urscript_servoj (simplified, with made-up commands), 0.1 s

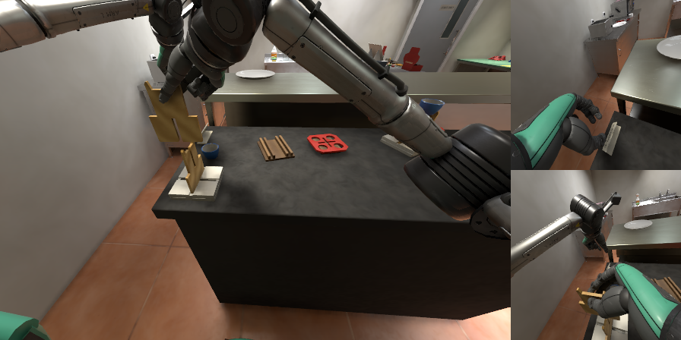R joints 93 7 -59 100 55 -75 100, 436 218 1240, -6 76 -65, 100 8 0, 2, tips 15 38 124, 24 54 125, 6 55 125, -10 42 56, -22 42 51. L joints 127 36 -111 64 -99 77 -94, 681 289 1196, 24 -21 -95, -61 -79 2, 26, tips 15 -26 124, 24 -67 126, 6 -68 125, -10 -40 66, -22 -39 59. Torso joints 268. Base. Head 8 34. Camera 132 13 1332, 76 12 -64, 14 -99 -1
right: servoj([1.6160, 0.1148, -1.0257, 1.7494, 0.9578, -1.3048, 1.7531])
right: rq_move(250)
right: set_thumb([0.015, 0.038, 0.124])
right: set_index([0.024, 0.054, 0.125])
right: set_middle([0.006, 0.055, 0.125])
right: set_ring([-0.010, 0.042, 0.056])
right: set_little([-0.022, 0.042, 0.051])
left: servoj([2.2248, 0.6272, -1.9357, 1.1251, -1.7281, 1.3428, -1.6462])
left: rq_move(186)
left: set_thumb([0.015, -0.026, 0.124])
left: set_index([0.024, -0.067, 0.126])
left: set_middle([0.006, -0.068, 0.125])
left: set_ring([-0.010, -0.040, 0.066])
left: set_little([-0.022, -0.039, 0.059])
set_torso([0.268])
set_base([0.000, 0.000, 0.0000])
set_head([0.1395, 0.5935])

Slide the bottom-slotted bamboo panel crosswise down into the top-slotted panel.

right: servoj([1.6171, 0.1145, -1.0254, 1.7486, 0.9578, -1.3057, 1.7535])
right: rq_move(255)
right: set_thumb([0.017, 0.049, 0.121])
right: set_index([0.022, 0.048, 0.123])
right: set_middle([0.006, 0.050, 0.123])
right: set_ring([-0.010, 0.043, 0.056])
left: set_little([-0.021, -0.039, 0.059])
set_base([0.000, 0.000, 0.0001])
